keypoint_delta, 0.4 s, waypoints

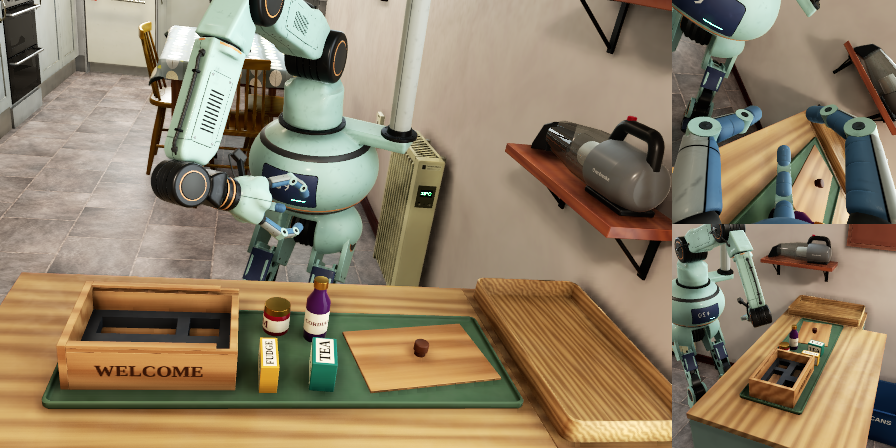R -25 471 1043, 72 36 59, 69 -30 -65, 58, tips 0 -37 147, 32 19 147, -32 18 146. Base. Camera 1365, 5 43 90, 99 -13 0

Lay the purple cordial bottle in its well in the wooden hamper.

R488518433580494426525470389t500500500i500500501m500500500 B500500500
